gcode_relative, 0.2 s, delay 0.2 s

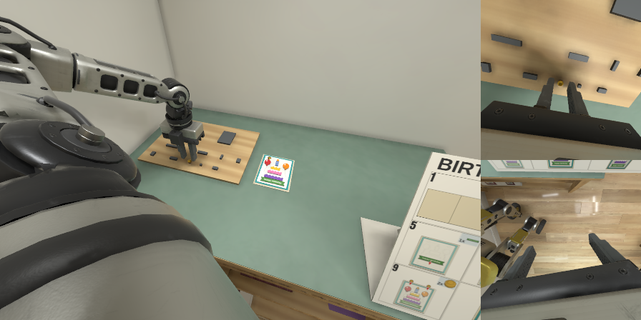R 319 -271 1037, 0 0 -100, 71 -71 0, 100. L 281 528 890, 0 0 -100, 52 -86 0, 26. Base. Head 49 44. Camera 94 62 1323, 47 55 -69, 75 -66 0

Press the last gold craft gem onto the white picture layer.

T2 G91 G1 X0.0 Y0.0 Z-6.4
